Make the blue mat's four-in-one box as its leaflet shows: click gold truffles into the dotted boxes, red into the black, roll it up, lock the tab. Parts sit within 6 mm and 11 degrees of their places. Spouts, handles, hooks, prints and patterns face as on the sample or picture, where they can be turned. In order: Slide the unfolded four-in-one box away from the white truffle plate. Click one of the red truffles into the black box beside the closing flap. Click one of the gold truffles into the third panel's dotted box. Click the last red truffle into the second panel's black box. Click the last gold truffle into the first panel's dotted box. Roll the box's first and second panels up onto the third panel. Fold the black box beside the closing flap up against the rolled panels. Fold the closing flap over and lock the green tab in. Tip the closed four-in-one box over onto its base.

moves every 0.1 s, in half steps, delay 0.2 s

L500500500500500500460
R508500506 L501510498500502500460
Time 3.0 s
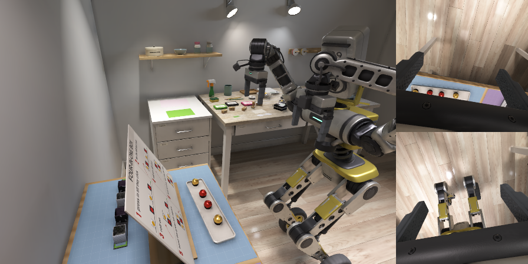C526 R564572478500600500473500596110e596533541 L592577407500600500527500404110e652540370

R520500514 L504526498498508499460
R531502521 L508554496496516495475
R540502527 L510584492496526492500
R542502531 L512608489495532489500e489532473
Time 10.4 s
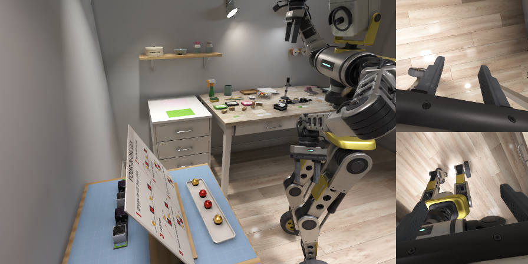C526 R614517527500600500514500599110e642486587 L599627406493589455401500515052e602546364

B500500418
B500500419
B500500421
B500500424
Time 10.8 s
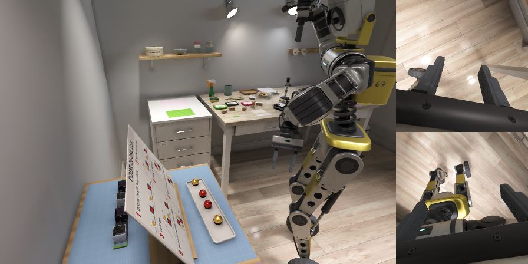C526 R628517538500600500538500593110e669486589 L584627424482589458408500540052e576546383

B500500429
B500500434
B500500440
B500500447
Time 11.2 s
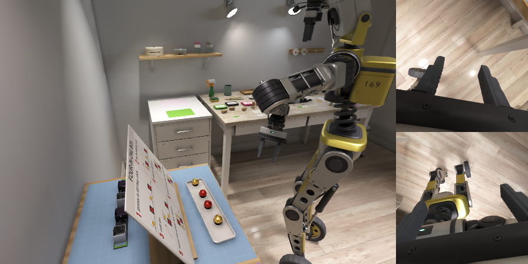C526 R642517545500600500557500582110e695486585 L574627443473589463419500559052e557546405

B500500455
B500500463
L502500499 B500500472
B500500481
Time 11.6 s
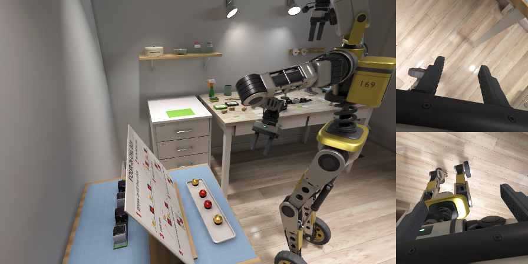C526 R653517547500600500569500572110e712486579 L570627457468589468429500571052e547546424

B500500490
R497500499 L499502498500498500500 B503500500
B511500511
B521500521
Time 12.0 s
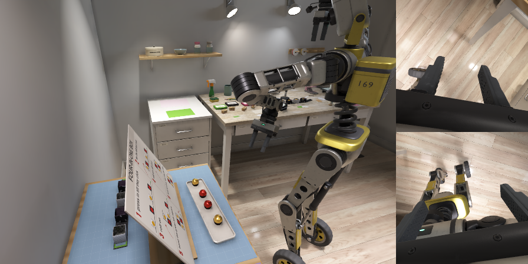C526 R656517548500600500573500569110e718486576 L569627462466589469433500574052e544546431

L498500501 B532501531
B542502540
R496500502 B550502549
B557503555
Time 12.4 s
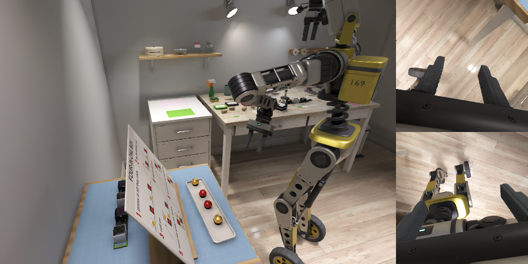C526 R644517554500600500567500574110e707486584 L564627462469589467427500568052e541546430

B562503560
B566504564
R498500499 L499502498 B568504566
B568504566
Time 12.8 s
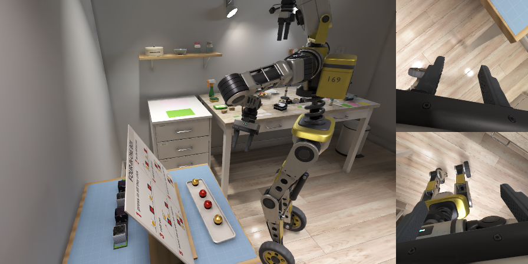C526 R612517566500600500554500584110e671486605 L549627462475589462417500555052e532546427

B566504565
B562504562
B557504556
B551503550
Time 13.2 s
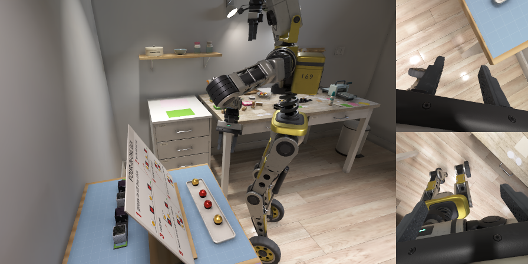C526 R573517573500600500537500593110e624486623 L532627458483589458407500538052e523546421

L500498500 B543502542
B534501533
B524500523
L502500500 B513500513
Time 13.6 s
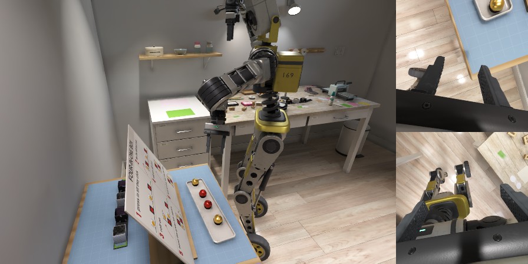C526 R545517573500600500523500597110e585486630 L520627454489589456403500524052e516546414

R506498501
R506498501
hold
hold
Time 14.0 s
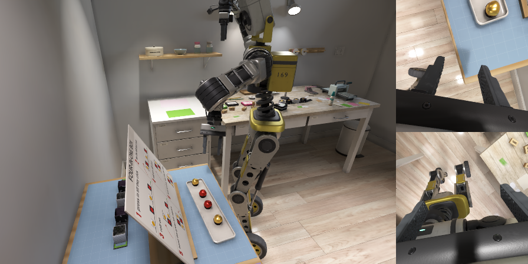C526 R539516572500600500520500598110e573486631 L518627452491589456402500521052e514546412

L498500502
hold
hold
hold
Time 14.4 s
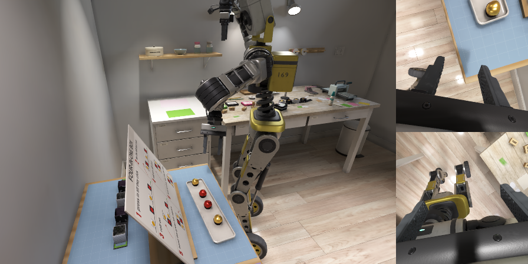C526 R539516573500600500520500598110e574486631 L518627453491589456402500521052e514546413

B503500500
B512500500
B525500501
B539500501
B550500501
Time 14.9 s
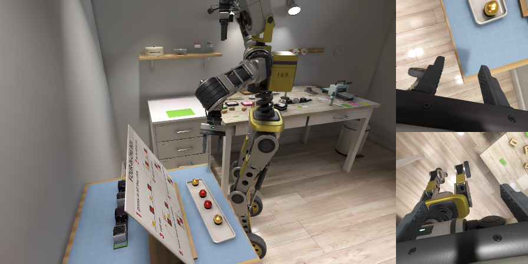C526 R538516573500600500520500598110e572486631 L516626453490589456402500521052e513546413

B558500501
B562500502
B562500502
B558500502
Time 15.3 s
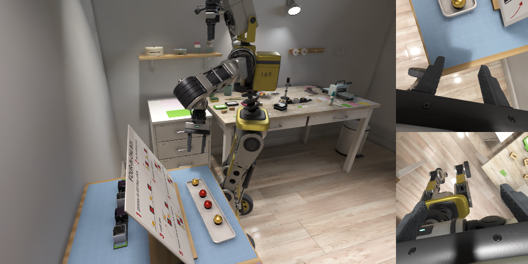C526 R518516577500600500519500598110e552486635 L497627457491589456402500521052e493546417

B551500501
B541500501
B529500501
B515500500
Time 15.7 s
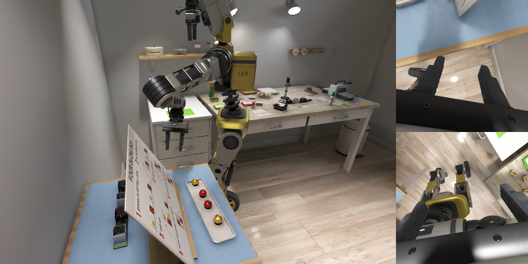C526 R492516581500600500519500598110e527486640 L472627461491589455402500520052e469546421

B506500502
B509500508
B519501516
B532501523
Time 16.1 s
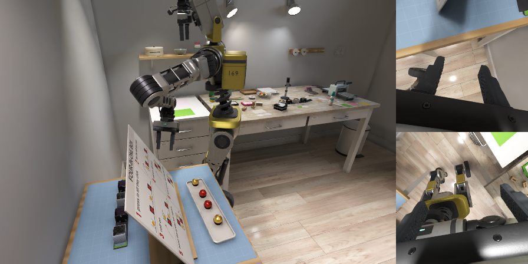C526 R484516583500600500519500598110e518486642 L464627462491589455402500520052e461546422

B542501530
B551501537
R498500500 L500500500 B557502543
B562503546
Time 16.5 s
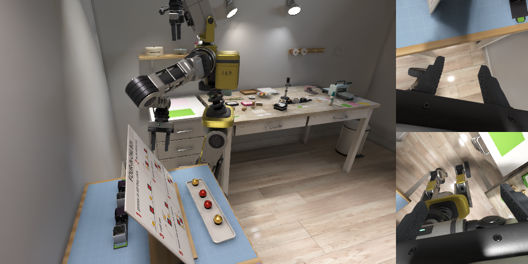C526 R469516581500600500512500599110e499486642 L457627460494589455401500514052e456546420

L501502498 B566503549
B568503551
B568503551
B566503550
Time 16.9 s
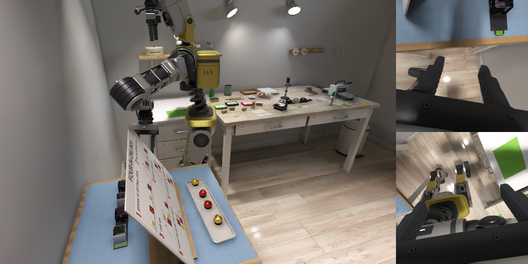C526 R437516575500600500499500600110e458486640 L441627453500589455400500500052e446546414

R501500498 B564503548
B559503544
B553502539
B545502534
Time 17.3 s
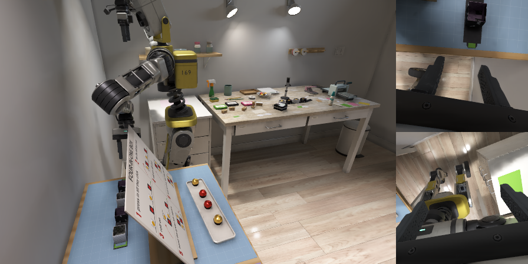C526 R402516563500600500484500599110e414486630 L425627444507589455401500485052e436546405

B536501528
L500498500 B526500520
B516500512
hold
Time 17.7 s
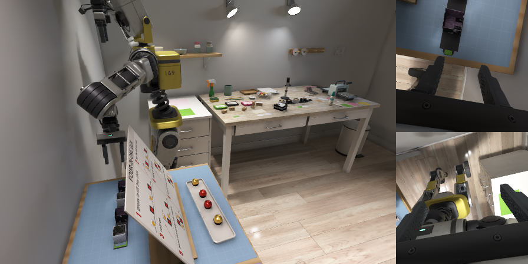C526 R379516552500600500474500596110e384486620 L415627435512589456403500475052e430546398

R503500502 L502500501
hold
hold
hold
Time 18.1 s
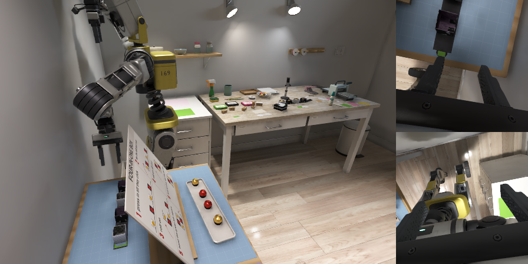C526 R375516549500600500471500596110e378486617 L413627434513589456404500473052e429546397

hold
L500500500
hold
hold
L509504491492500497500
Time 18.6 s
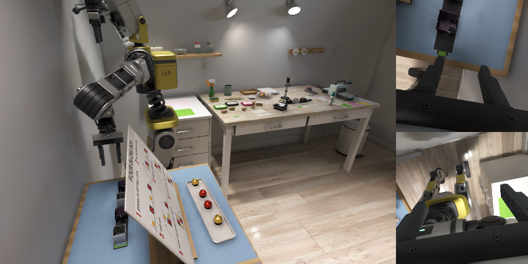C526 R376516550500600500472500596110e379486618 L413627434512589456404500473052e429546397

L520510480482500494500
L534516463467500491500
L546520449457502489500
L549522444450502487500
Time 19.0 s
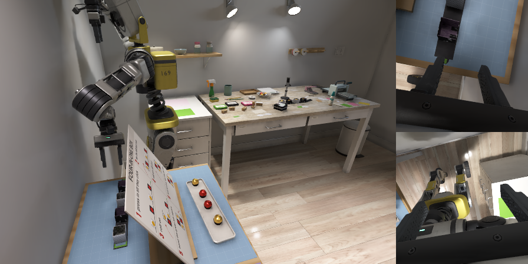C526 R375516550500600500472500596110e378486618 L416628431515584448404500473052e427548398

L547524448452500488500
L536534464467500491500
L521542481482500494500
L509544491492500497500
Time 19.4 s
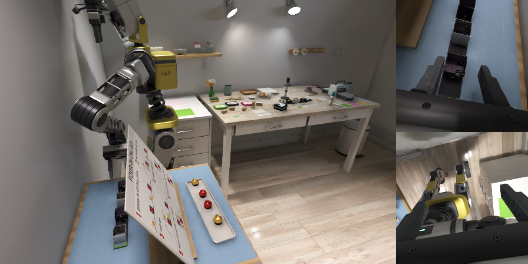C526 R375516550500600500472500596110e378486618 L426633420521561423404500473052e421558402

L501538498
L499522502500500500500
Le492502504
L500500500
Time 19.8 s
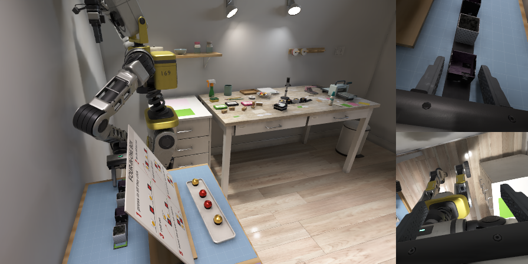C526 R375516550500600500472500596110e378486618 L427642418522556420404500473052e418565406

hold
L500500500500500500482
hold
hold
